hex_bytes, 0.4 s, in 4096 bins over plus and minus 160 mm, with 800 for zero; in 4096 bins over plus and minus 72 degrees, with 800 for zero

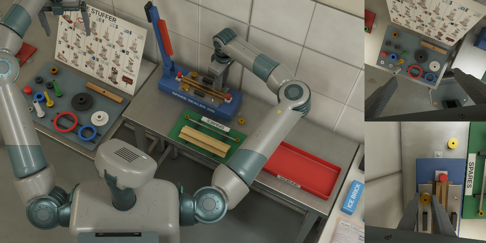R 129 1543 1145, 0 100 0, -61 0 -79, 26. L -417 1255 1167, 0 100 0, 100 0 1, 128. Base. Camera 2447, -1 85 53, 100 2 0

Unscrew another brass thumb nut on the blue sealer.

8008008008038002CBE07800800800800800800000800800800
